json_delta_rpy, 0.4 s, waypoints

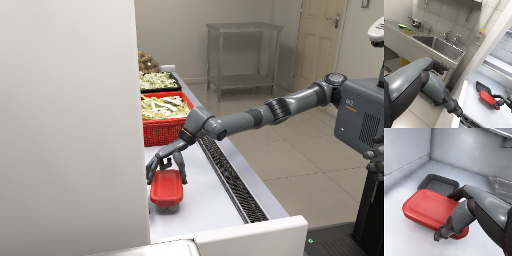R 817 16 64, 10 34 -94, 98 -17 4, 94, tips 18 -7 124, 29 104 124, 6 103 124, -14 43 57. L 441 402 320, 60 -61 -52, -73 -69 -3, 96, tips 17 13 122, 29 -106 124, 6 -107 125, -18 -107 121. Camera 938 887 622, -21 -89 -40, -97 23 0

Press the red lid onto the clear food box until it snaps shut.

{"right": {"position": {"x": -0.2, "y": -0.1, "z": -24.6}, "rotation": {"roll": -0.2, "pitch": 1.0, "yaw": -0.2}, "grip": 0.82, "thumb": {"thumb_x": -0.1, "thumb_y": 38.9, "thumb_z": 1.0}, "index": {"index_x": -2.0, "index_y": -21.1, "index_z": 4.0}, "middle": {"middle_x": 0.0, "middle_y": -18.0, "middle_z": 0.0}, "ring": {"ring_x": 0.1, "ring_y": 0.1, "ring_z": 0.0}}, "left": {"position": {"x": 3.2, "y": 0.3, "z": -1.6}, "rotation": {"roll": 0.0, "pitch": 0.2, "yaw": 0.0}}}
